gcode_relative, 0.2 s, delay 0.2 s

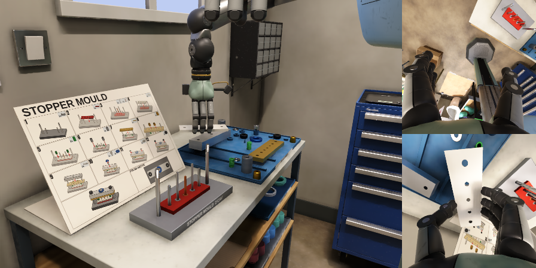R 499 -285 142, 0 3 -100, -30 95 3, 44, tips 0 -32 145, 23 30 147, 0 30 146, -23 30 146. L 372 239 446, 0 0 -100, 0 -100 0, 126, tips 0 76 145, 23 -74 147, 0 -74 147, -23 -74 147. Base. Camera 355 640 418, 14 -94 -31, -99 -15 1

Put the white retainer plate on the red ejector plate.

T1 G91 G1 X13.4 Y44.1 Z6.3 A0.1 B0.1 C8.5 S29.8
T2 G91 G1 X0.3 Y0.6 Z-0.2
